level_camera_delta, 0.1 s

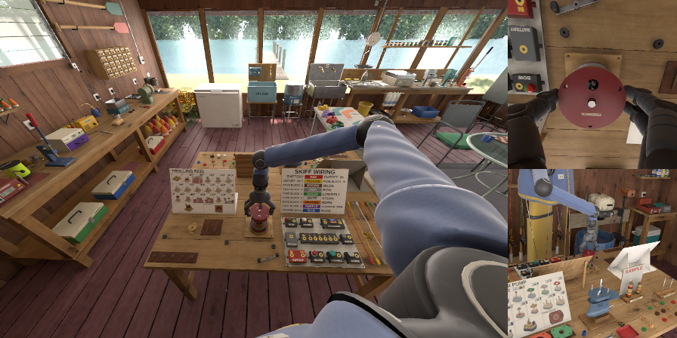R 30 802 589, 0 100 0, -100 0 5, 104, tips 0 -65 177, 15 60 178, -15 62 178. Base. Camera 937, 0 63 77, 100 0 0

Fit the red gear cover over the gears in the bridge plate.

R501504499500500500485t500522500i500483500m500482500 B500500500
